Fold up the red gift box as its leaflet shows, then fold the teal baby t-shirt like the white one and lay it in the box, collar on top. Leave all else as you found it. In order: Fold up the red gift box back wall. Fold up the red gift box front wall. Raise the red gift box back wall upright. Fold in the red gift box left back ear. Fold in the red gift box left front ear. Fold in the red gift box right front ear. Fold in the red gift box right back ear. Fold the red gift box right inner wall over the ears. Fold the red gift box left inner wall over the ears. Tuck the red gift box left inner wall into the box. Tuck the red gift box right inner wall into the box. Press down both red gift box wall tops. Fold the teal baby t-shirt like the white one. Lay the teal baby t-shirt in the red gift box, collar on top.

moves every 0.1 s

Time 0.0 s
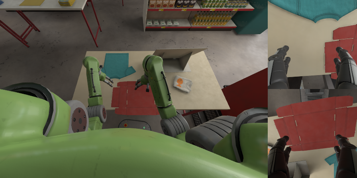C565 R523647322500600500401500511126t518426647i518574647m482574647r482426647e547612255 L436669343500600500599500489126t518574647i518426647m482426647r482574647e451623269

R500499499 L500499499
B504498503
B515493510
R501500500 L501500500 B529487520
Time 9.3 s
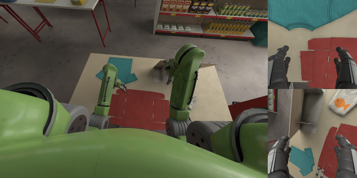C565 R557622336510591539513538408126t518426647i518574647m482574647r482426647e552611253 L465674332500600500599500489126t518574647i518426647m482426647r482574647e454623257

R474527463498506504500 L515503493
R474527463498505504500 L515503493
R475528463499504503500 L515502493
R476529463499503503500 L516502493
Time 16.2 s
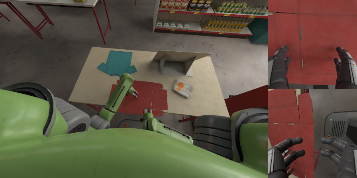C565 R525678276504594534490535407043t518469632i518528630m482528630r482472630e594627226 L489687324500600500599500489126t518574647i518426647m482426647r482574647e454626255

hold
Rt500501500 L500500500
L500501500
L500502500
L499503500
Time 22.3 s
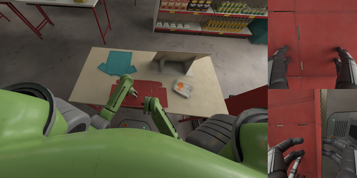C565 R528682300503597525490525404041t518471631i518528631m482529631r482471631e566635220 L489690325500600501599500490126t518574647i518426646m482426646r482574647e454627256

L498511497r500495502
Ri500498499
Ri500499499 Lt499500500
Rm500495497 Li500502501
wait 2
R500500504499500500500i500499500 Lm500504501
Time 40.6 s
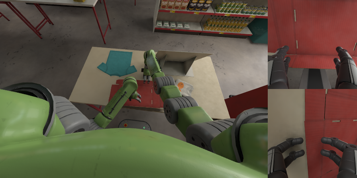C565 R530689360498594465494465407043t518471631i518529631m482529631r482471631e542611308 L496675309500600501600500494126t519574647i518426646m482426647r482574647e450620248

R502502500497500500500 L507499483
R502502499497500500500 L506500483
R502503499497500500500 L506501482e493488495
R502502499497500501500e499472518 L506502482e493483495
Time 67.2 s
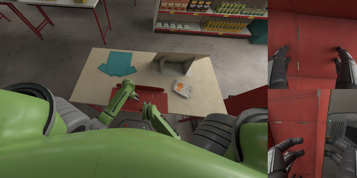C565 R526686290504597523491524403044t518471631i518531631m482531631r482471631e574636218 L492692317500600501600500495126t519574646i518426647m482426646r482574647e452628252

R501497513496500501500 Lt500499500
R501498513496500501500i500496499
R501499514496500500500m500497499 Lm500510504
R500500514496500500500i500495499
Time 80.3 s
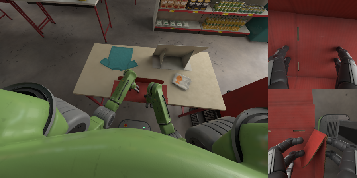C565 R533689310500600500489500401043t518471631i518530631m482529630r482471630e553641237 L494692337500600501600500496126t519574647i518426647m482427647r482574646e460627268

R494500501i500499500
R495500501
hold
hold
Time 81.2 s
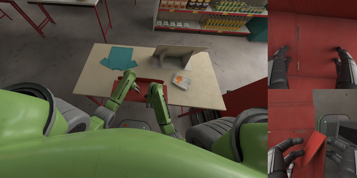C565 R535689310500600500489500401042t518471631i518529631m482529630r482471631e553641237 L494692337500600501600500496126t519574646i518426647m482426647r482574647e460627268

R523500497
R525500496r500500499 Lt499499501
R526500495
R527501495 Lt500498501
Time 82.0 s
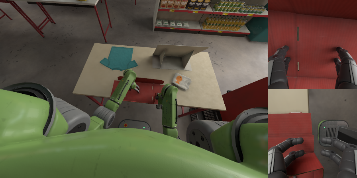C565 R557688306500600500490500401042t518471631i518529631m482529630r482471630e551639231 L494692337500600501600500496126t518574647i518426647m482426646r482574647e460627268

R524476507
R520471518 Lt500497501
R515474529
R512482538
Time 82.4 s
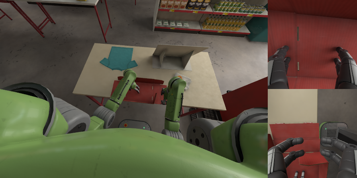C565 R564677315500600500489500401042t518471631i518529631m482529630r482471630e551637240 L494692338500600501600500496126t518574647i518426647m482426646r482574647e460627268

R510490542 Li500503502m500506503
R509496543
R508498544
R506499544 Li500503501r500495502
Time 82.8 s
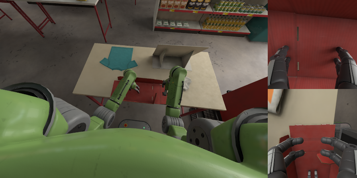C565 R568676332500600499489499401042t518471631i518529631m482529630r482471630e554635258 L494692337500600501600500495126t518574647i518426647m482426647r482574647e460627268

R505500544 Lt500497502
R504500544 Lm500506502
R503500544
R503500545 Lt500497501i500503501
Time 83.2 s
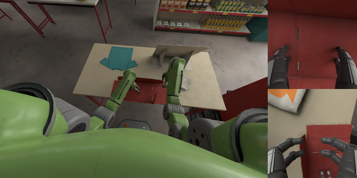C565 R570676350500600499489499401042t518471631i518529631m482529630r482471630e557632275 L494692337500600501600500496126t518573647i518426647m482426647r482574647e460627268

R503500545
R504501544501500500500
R504503544 Lt500498501r500496502
R504509542
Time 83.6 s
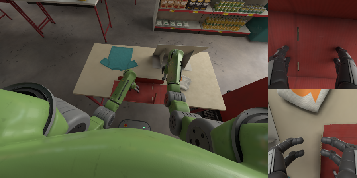C565 R572677368500600499490499401042t518471631i518529631m482529630r482471630e559625292 L494692337500600501600500496126t518574647i518426647m482426647r482574647e460627268

R503516539
R502527528 Lt500498501m500506502
R500534516 Lt500498500
R499527505 Lt500499500
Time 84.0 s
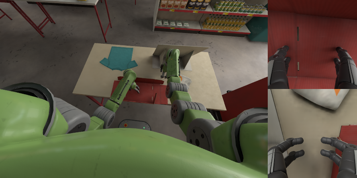C565 R573688378500600499490499401042t518471631i518529631m482529630r482471630e561618303 L494692337500600500600500496126t518574647i518426647m482426647r482574647e460627267

R499512501 L499509497
Lr500496501
Li500503500
Lm500506502
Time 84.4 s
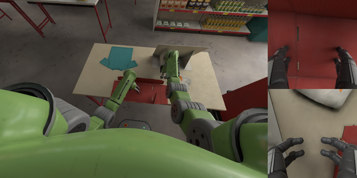C565 R573689378500600500490500401042t518471631i518529631m482529630r482471630e561618302 L494692337500600500600500496126t518574647i518426646m482426647r482574647e460627268

hold
L498509497i500503501
Lt501499500
R500500499 Li500503502
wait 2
Lr500495502
R499500495
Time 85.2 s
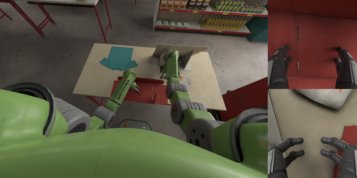C565 R573689378500600500490500401042t518471631i518529631m482529630r482471630e561619302 L494692337500600500600500496126t519574646i518426647m482426646r482574646e460627267

R498500485 Lt500499501
R497500478
R497500478
R497500481
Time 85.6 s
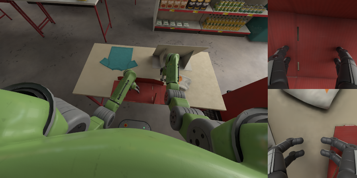C565 R572689370500600500490500401042t518471631i518529631m482529630r482471630e560625295 L494692337500600500600500496126t519574647i518426647m482426646r482574646e460627268

R497501482 L499510497
R495501483m500501500
R493500484
R491500484
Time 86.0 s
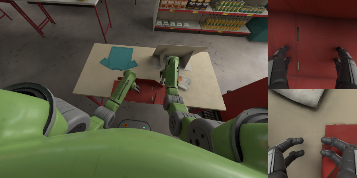C565 R570689363500600500489500401042t518471631i518529631m482529630r482471630e559629288 L494692337500600501600500495126t519574647i518426647m482426646r482574646e460627268

R490500485m500501501
R488501486 Lt500499500
R487500488
R486501489
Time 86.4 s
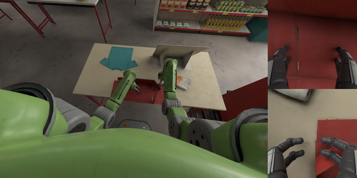C565 R565689358500600500490500401042t518471631i518529631m482529631r482471630e556632282 L494692337500600500600500495126t518574646i518426646m482426646r482574646e460627268

R484500491
R483500493
R483500495
R484501496 Lm500506503
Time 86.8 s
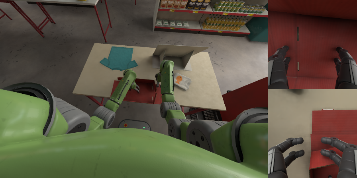C565 R558689355500600500490500401042t518471631i518529631m482529631r482471630e554634279 L494692337500600500600500495126t518574646i518426646m482426646r482574646e460627268

R486500497m500500499
R487500499
R487500501
R487500501
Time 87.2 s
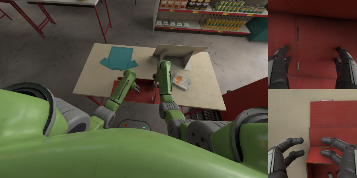C565 R553689355500600500490500401042t518471631i518529631m482529630r482471630e552634278 L494692337500600500600500496126t518574646i518426646m482426647r482574647e460627268

R486500500
R485500499 Lm500507502
R485500500
R485500500m500501501 Lt500499501
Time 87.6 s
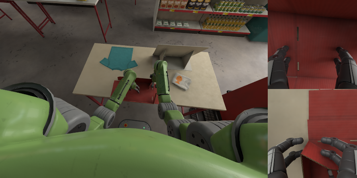C565 R547689354500600500490500401042t518471631i518529631m482529630r482471630e550634278 L494692337500600500600500496126t518574646i518426646m482426647r482574647e460627268

R486500501 Lt500498501
R487500501
R488500501
R488500501
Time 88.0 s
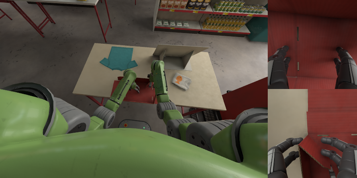C565 R542689355500600500490500401042t518471631i518529631m482530631r482470630e549634278 L494692337500600500600500495126t518574647i518426646m482426646r482574647e460627268

R487500501
R488500501m500499500r500501500 Li500504502
R489500501
R491500501
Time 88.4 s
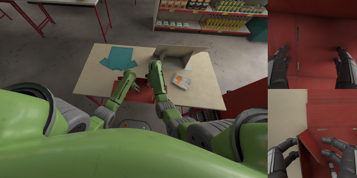C565 R538689355500600500490500401042t518471631i518529631m482530631r482470630e547634279 L494692337500600500600500495126t518574647i518426647m482426646r482574647e460627268

R493500501
R495499500m500499499
R497499500
hold
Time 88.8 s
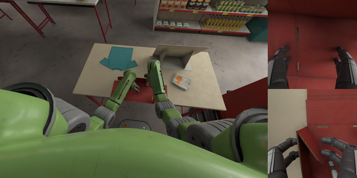C565 R536689355500600500490500401042t518471631i518529631m482529630r482470631e547633279 L494692337500600501600500495126t518574647i518426647m482426646r482574647e460627268

hold
Rr500502500 Lm500507503
R503500500t500501499
R511500499
R519500498 Li500504501
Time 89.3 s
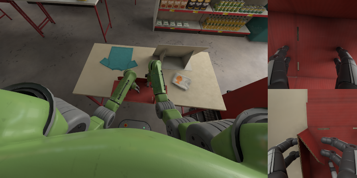C565 R539689355500600500490500401042t518471630i518529631m482529630r482471631e547634279 L494692337500600500600500495126t518574647i518426647m482426647r482574647e460627268

R524500498
R526500498
R527500499
R527500499t500500501
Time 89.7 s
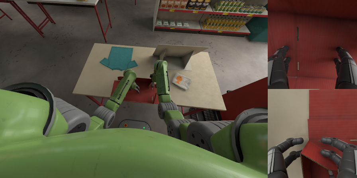C565 R549689355500600500490500401041t518471630i518529631m482529630r482472631e550634278 L494692337500600500600500495126t518574647i518426646m482426647r482574647e460627268

R527501499r500499500 Lr500496502
R527501498r500499500
R526500498
R521500498
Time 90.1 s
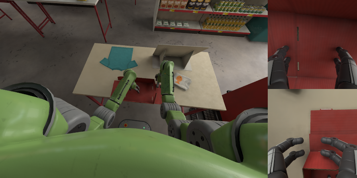C565 R560689354500600500490500401042t518471631i518529631m482529630r482471631e554634278 L494692337500600500600500495126t518574647i518426646m482426647r482574647e460627268

R511500499 Lm500507502
hold
R500500500
hold
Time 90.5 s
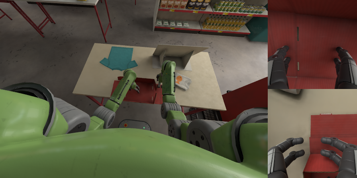C565 R562689354500600500490500401042t518471631i518529631m482529630r482471631e555634278 L494692337500600500600500495126t518574647i518426646m482426646r482574647e460627268

R501496500t500496501i500505502m500505503r500495502 L498504497499501501500i500503502
R503489501t500492506i500510509m500511510r500490509 L497491497499503501500
R505483502t500486514i500515515m500514515r500486515 L496479498499505500500
R504479500t500483513i500513511m500512511r500488511 L495470500500507500500t499500500i500501500m500500501r500498500
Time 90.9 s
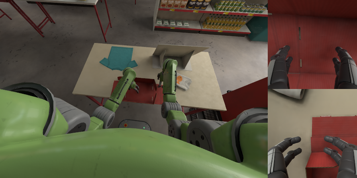C565 R563684353500600500490500401066t518460641i518542642m482542642r482458643e555633277 L493687336500600499600500491126t519572647i518429648m482432649r482571648e460626266

R502478498t500482509i500515507m500515507r500485507 L493470501500509500500t500501500i500498499m500495499r500502499
R501478498t500483503i500518503m500518503r500482503 L491474504500512500500m500495498r500503498
R499480497t500482500i500520501m500520501r500479501 L490479506500513500500r500503499
R496482495t500483499i500519500m500520500r500480500 L490483509500514500500m500498499
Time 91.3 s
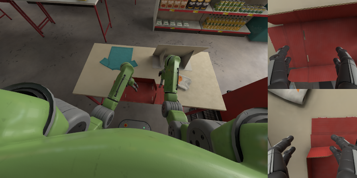C565 R564676353500600500489500401110t519437647i518563647m482563647r482437647e556631278 L489677338500600500597500474126t518574647i518427647m482427647r482573647e460623268

R493483493t500489500i500514499m500514499r500486499 L489486510500514500500t500500499i500499499
R491484490i500508500 L489489511500514500500
R488487488t500495500m500502500r500498500 L489492510500513500500
R486492487 L490495510500513500500
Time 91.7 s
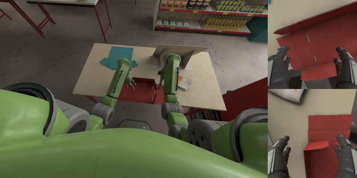C565 R560670349500600500490500401126t519426647i518575647m482574646r482426646e554630276 L485673343500600499590500456126t518574646i518426646m482426647r482574647e460622270

R484496487t500498499 L490498511500513501500
R483499487t500501500 L490498512500514501500
R483500488t500501500 L490499513500514500500
R482501489 L491499513500513500500
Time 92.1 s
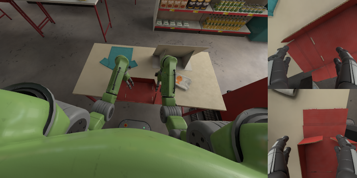C565 R553670344500600500490500401126t519426646i518574647m482574646r482426646e552631271 L481672348500600499579500439126t518574646i518426646m482426647r482574647e460622275

R482500490e495499492 L491499514500513500500
R482500490e495497492 L491498515500514500500e500505514
R482500489 L491498515501514500500e500504515
R481501490 L491499515501514500500
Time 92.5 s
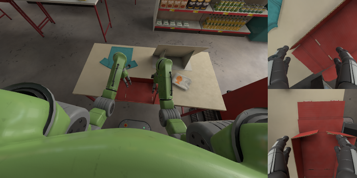C565 R545670340500600500490500401126t519426646i518574647m482574646r482426646e550631267 L477672354499600499566500425126t518574646i518426646m482426647r482574647e460623280

R481499491 L491499516500513500500
R481501490 L492499517500513500500
R482500490e497499494 L492499518501513500500
R482501490e497499494 L492499517501514500500
